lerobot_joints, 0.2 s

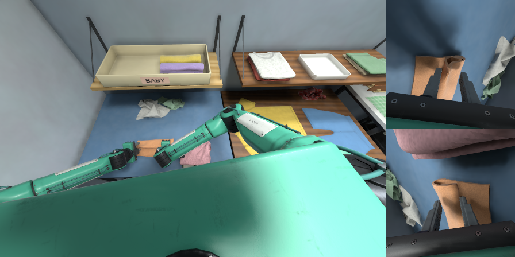R joints 55 1 -115 90 14 -83 32, 459 89 45, 63 -2 -78, -77 15 -62, 34. L joints 31 58 -83 108 -2 -40 -8, 485 273 44, 62 -17 -77, 77 -9 64, 34. Torso joints 793. Base. Camera 120 -9 807, 49 -9 -87, -18 -98 0
{"right_j1.pos": 54.8, "right_j2.pos": 1.4, "right_j3.pos": -115.3, "right_j4.pos": 89.6, "right_j5.pos": 14.2, "right_j6.pos": -82.8, "right_j7.pos": 32.5, "right_grip.pos": 31, "left_j1.pos": 30.7, "left_j2.pos": 57.9, "left_j3.pos": -82.9, "left_j4.pos": 108.3, "left_j5.pos": -2.3, "left_j6.pos": -40.1, "left_j7.pos": -7.6, "left_grip.pos": 31, "t1.pos": 792.7, "forward.pos": 0.0, "left.pos": 0.0, "turn_left.pos": 0.0}

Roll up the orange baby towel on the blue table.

{"right_j1.pos": 56.3, "right_j2.pos": 3.4, "right_j3.pos": -112.2, "right_j4.pos": 91.1, "right_j5.pos": 21.4, "right_j6.pos": -79.1, "right_j7.pos": 28.4, "right_grip.pos": 31, "left_j1.pos": 37.8, "left_j2.pos": 58.1, "left_j3.pos": -87.0, "left_j4.pos": 109.1, "left_j5.pos": 12.9, "left_j6.pos": -42.5, "left_j7.pos": -16.1, "left_grip.pos": 31, "t1.pos": 793.6, "forward.pos": 0.0, "left.pos": 0.0, "turn_left.pos": 0.0}
